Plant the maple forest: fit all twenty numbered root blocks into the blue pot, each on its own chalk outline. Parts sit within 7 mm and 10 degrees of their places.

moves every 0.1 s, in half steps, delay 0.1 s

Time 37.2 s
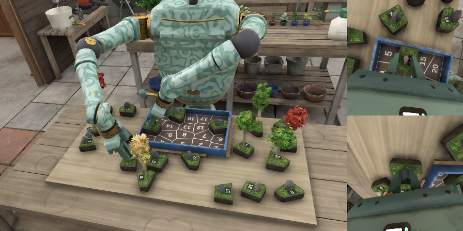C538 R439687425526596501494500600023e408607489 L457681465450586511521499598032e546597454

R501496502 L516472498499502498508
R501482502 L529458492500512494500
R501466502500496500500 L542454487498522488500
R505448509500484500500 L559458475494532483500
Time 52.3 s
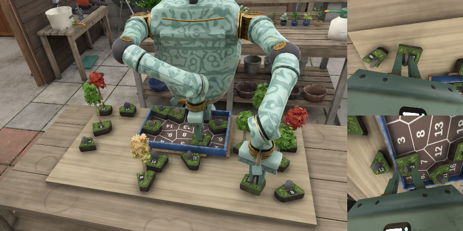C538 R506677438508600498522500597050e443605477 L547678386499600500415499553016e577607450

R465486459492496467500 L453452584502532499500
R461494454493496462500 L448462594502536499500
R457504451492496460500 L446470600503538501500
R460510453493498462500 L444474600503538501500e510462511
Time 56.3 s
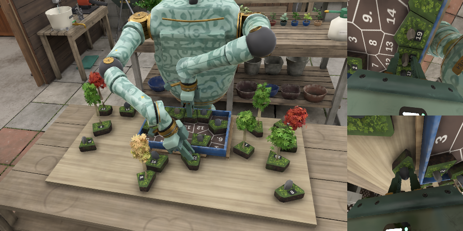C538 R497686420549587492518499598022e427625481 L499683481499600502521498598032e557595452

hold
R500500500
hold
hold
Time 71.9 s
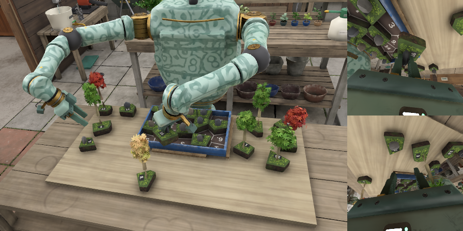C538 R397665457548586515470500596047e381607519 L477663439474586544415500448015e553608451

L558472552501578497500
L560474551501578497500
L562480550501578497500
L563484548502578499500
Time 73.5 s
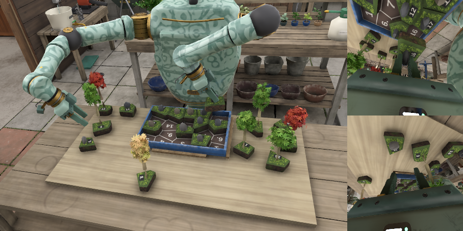C538 R397665457548586515470500596047e381607519 L526661472551586495506502600015e559580457

L513502506502514499500
hold
hold
L501512504501502502500
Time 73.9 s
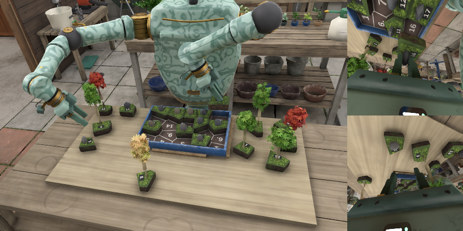C538 R397665457548586515470500596047e381607519 L530662474550586489520501598015e560579457

L504526505501504504500
L504538505503502503500
L501542504503500503500
L501544502
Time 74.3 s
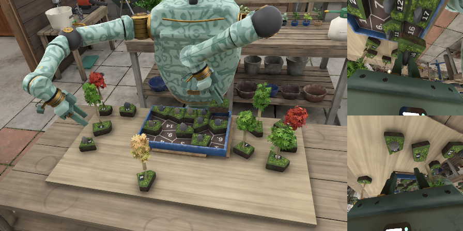C538 R397665457548586515470500596047e381607519 L530666474548587489522500598015e560582455

L500542500
L500540500
L501534502
L501528502
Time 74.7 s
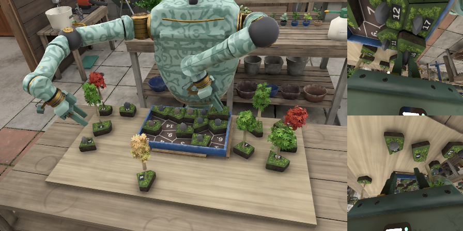C538 R397665457548586515470500596047e381607519 L530676474548587490521499598015e558589453

L501524502
L500518500
L500512500500502500517
hold
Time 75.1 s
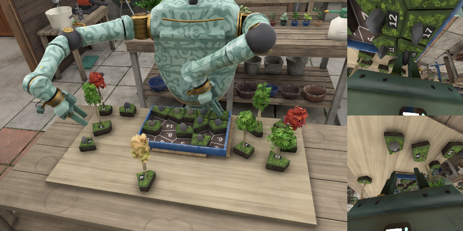C538 R396665457548586515470500596047e381607519 L530681474548587490521500598015e557593452

hold
L501498502
hold
hold
R513504493 L492486503
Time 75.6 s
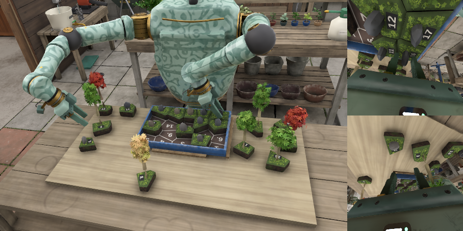C538 R397665457548586515470500596047e381607519 L530682475548587490522500597032e556593452

R529508486500500500488 L485470505500498500500
R550514474 L483452506500496500500
R568518463e521504463 L487440505500494500500
R582520456 L507426502500484500500
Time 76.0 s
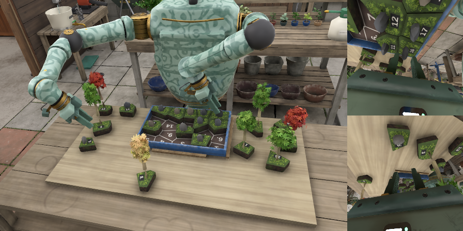C538 R404668453548586515470500596035e382608516 L527675475548587490521500598032e556590453

R589520452498498505500 L531416498500474500500
R578520456493490522500 L552414492500468500500
R563518461486480539500 L566412489500466500500
R553514464481474547500 L575414491500464500500
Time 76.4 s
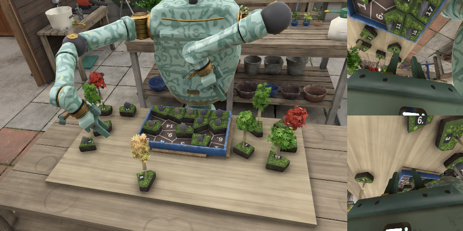C538 R420672443539591515466499594035e389609506 L534657474548588499502500600032e567579456

R553512462479474550500 L577414490499464498500
R552514461475474549500 L579418489499464498500
R553512458472474548500 L581420489499466498500
R555510457470472549500 L579428489501468497500
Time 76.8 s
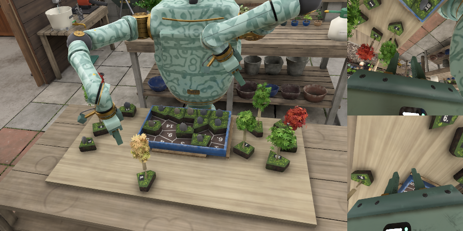C538 R431676435503600504449498586035e398603497 L550640472546588511477500597032e590570465

R558506454468472547500 L571438490501472497500
R562504448463470547500 L554454490499480498500
R565498443460468548500 L535468492499488498500
R568490440455468548500 L518484496499494498500
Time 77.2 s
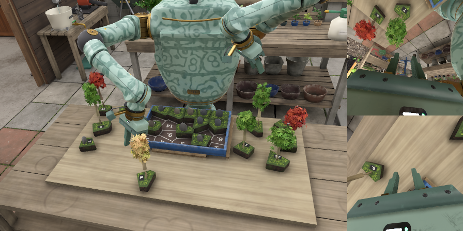C538 R442677426474595481434497575035e412599488 L562629470544588519462499592032e606566477

R569482437452468544500
R564474439452470538500
R553468445456474532500
R537470460469482521500
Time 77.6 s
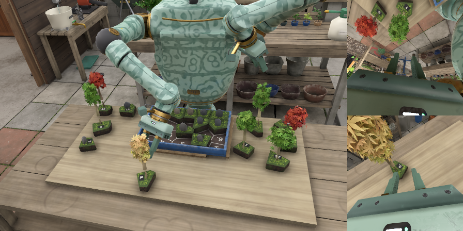C538 R457673412455568442419496558035e431597480 L564628469544588520460500591032e607565479

R522478473481488513500
R510488486
hold
hold
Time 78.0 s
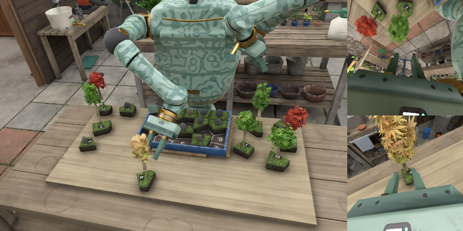C538 R462669407455556431415496552035e439596479 L564628469544587520460500591032e607565478

R499498503
R498500501
R491506493
R481514483
R477518476
R478520474
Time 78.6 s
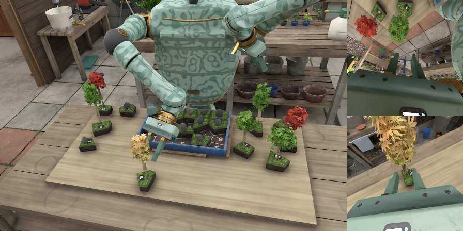C538 R460671405455556431415496552035e438598479 L564628469544587520460500591032e607565478

R483518476498500501500
R487516481
R492510488
R495506493
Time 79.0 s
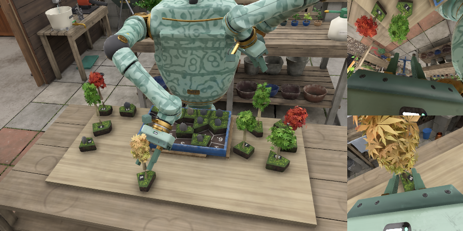C538 R456675400454556431415495553035e438603478 L564628469544587520460500591032e607565478

R497500497
hold
hold
R500500500500500500475
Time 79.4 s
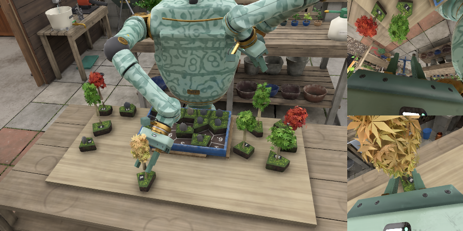C538 R455676399454556431415496553035e437604478 L564628469544587520460500591032e607565478

hold
hold
hold
hold
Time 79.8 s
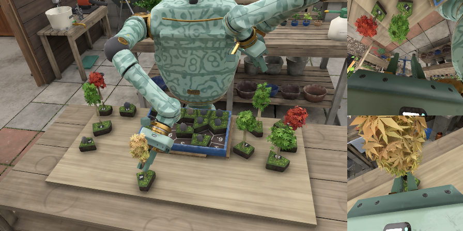C538 R455676399454556431415496552012e437604478 L564628469544587520460500591032e607565478

hold
R501484502500502500500
R499468504500506500500
R499456509500518500500
R500452519500534500500
R505448539501550502500
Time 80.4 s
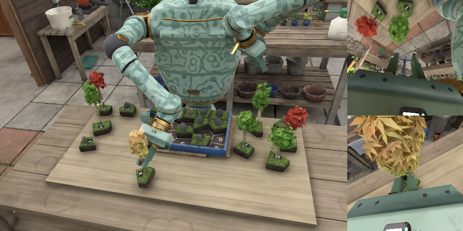C538 R455671400450556434418496557012e439601478 L564628469544587520460500591032e607565478

R510448558501560502500
R516452571500564500500
R517458572500560500500
R514470559501546502500
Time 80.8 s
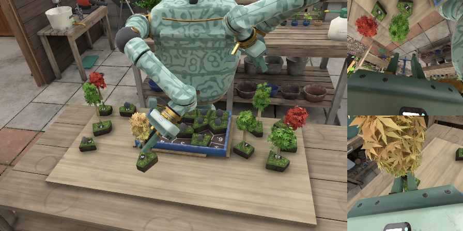C538 R457660410429556458446495584012e451595478 L564628469544587520460500591032e607565478

R510478539501532502500
R505488521500518500500
hold
hold
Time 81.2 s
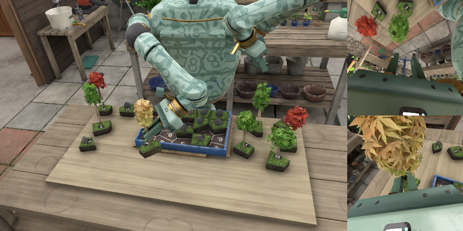C538 R459656418420556477469494595012e459594479 L564628469544587520460500591032e607565478

hold
R500514500
R500528500
R501538502
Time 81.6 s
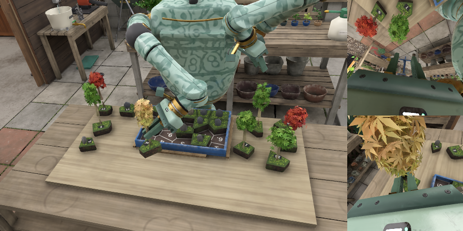C538 R459657419420556477469495595012e459594479 L564628469544587520460500591032e607565479

R501540502
R501544502
R500542500
R500540500
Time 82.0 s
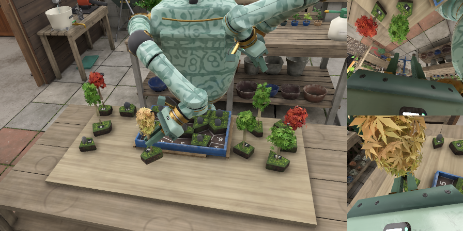C538 R459666419420556477469494595012e460601478 L564628469544587520460500591032e607565478

R501536502500498500500
R501530502
R501522502
R501516502
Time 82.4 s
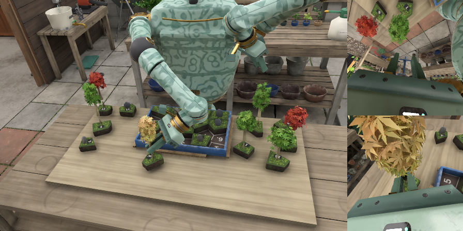C538 R459673419420556477469494595012e461606477 L564628469544587520460500591032e607565478

R500510500500500500518
hold
hold
hold
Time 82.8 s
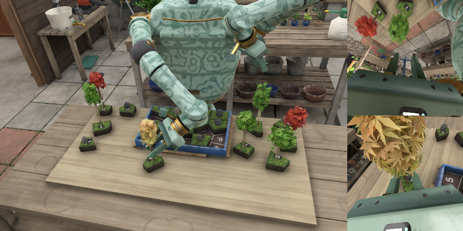C538 R459676419420556477469494595030e461609477 L564628469544587520460500591032e607565478

R501500502
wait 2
R512490504
R527482510501500497500
R537474521504500492500
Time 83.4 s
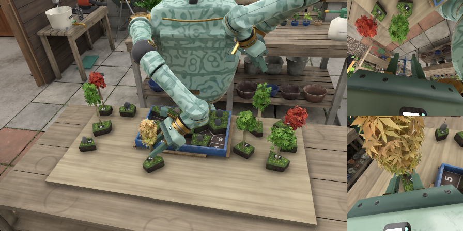C538 R461675419420556477468494595030e462608477 L564628469544587520460500591032e607565478

R539474533504502486500
R529476553505502479500
R515480573508502476500
R492484592512502473500
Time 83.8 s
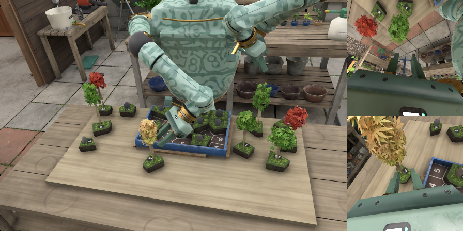C538 R468670427427565479468495595030e460601478 L564628469544587520460500591032e607565478

R472490601510502469500
R456492604511504466500e361482519
R447494603511504466500e358492531
R447492595512504468500e370498539
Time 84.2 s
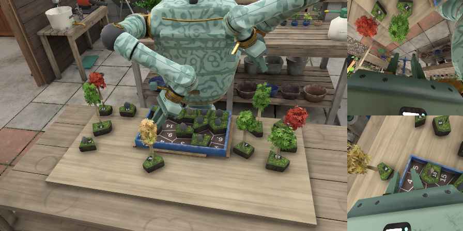C538 R462668448444581485468495595030e437593480 L564628469544588520460500591032e607565478

R453490584510502473500e390500543
R466492565507502485500e423502535
R475494545504502494500
R487498524
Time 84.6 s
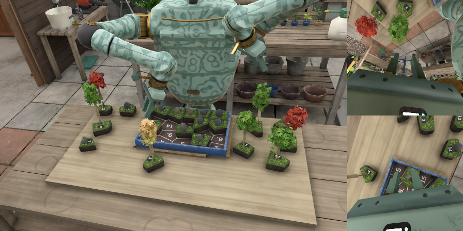C538 R454666463457590490468495595030e414592488 L564627469544588520460500591032e607565479

hold
hold
hold
R498496501 L501496502
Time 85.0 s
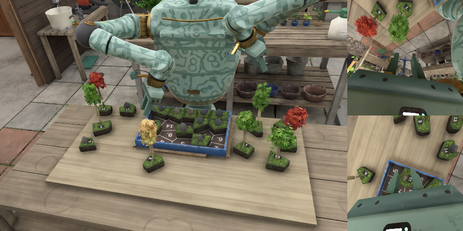C538 R453666465457590491468495595030e412592489 L564628469544587520460500591032e607565478

R500486500e499488504 L501486502e502494499
R501472502e500476506 L501474502e502482499
R501460502e501462510 L501460504e501468502
R501450502e502454512 L499450504e500458506
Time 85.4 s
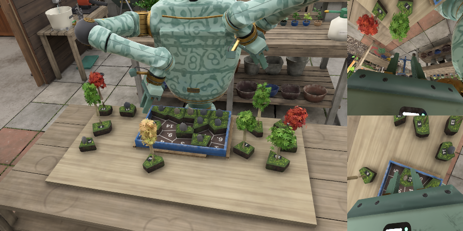C538 R453662465457590491469494595030e412590490 L564624469544587520460500591032e608563479

R501444502e502450512 L499444503e497452510
R501448502e501452510 L500448500e497452510
R500454500e501456510 L500454500e498456507
R500460500e503460508 L500460500e499460504
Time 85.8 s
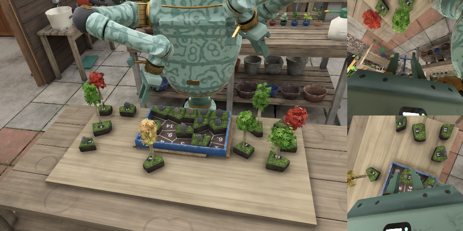C538 R453651465457590491469495595030e412580492 L564613470544588520460500591032e607554481

R500460500e503460508 L501460502e499460504
R500458500e503460508 L501458502e499458504
R500456500e503458508 L500456500e498456505
R501460502e502460506 L500460500e497458503
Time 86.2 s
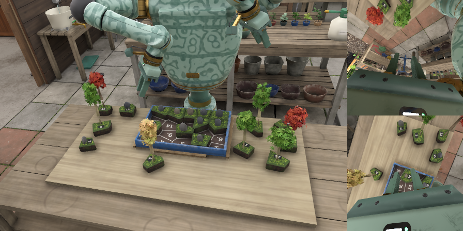C538 R453643465457590491469494595030e413571494 L564604470544587520460500591032e607545482

R501460502e502460506 L500460500e499458503
R500458500e502458506 L500458500e499458503
R500456500e502456506 L500456500e497456503
R500456500e502458506 L500456500e497456503
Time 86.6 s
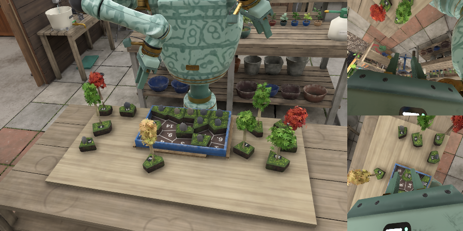C538 R453634465457590491468495595030e413562495 L564595469544587520459500591032e607536482

R500460500e501460504 L500460500e498458501
R501468502e501466502 L500468500e499464496
R501482502e501478502 L500480500e499476496
hold
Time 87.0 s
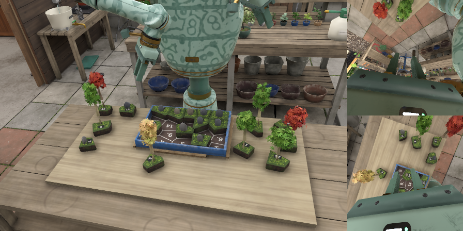C538 R453626465457590491469495595030e414554496 L564588469544587520460500591032e606527482

hold
hold
R500496500
hold
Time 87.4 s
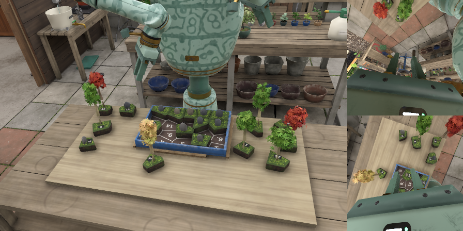C538 R453627465457590491469494595030e414553496 L564588469544587520460500591032e606526482

hold
R501502504501500497500
R503506508504500494500
R507512514507500491500e494504502
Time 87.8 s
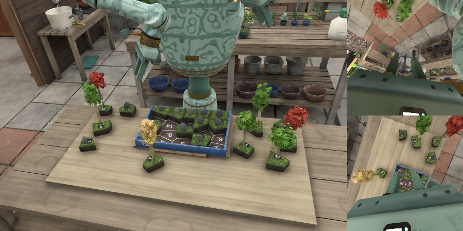C538 R453627465458590492469494595030e414553496 L564588469544588520460500591032e606526482

R514516521510500486500e491500505
R518522528512502481500e489506506
R525526536517502477500e484508508
R532528542520504472500e482510509
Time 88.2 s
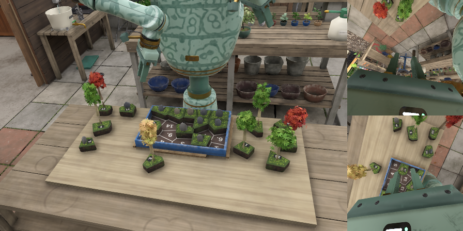C538 R456631470468595499468490594030e412554497 L564588469544588520460500591032e607526482

R538528548522508465500e477512512
R548524551524512460500e477518512
R558518556526516455500e472516516
R567510557527522450500e471516519
